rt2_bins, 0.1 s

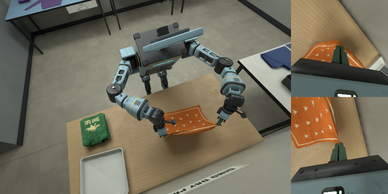R 663 -187 235, 32 14 -94, 94 -14 30, 2. L 710 184 232, 28 -23 -93, 42 -84 34, 3. Base. Camera 848 -309 1131, -48 9 -87, 31 95 -7

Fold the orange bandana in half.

0 127 130 123 128 128 128 255 127 130 123 128 128 124 243 128 128 128
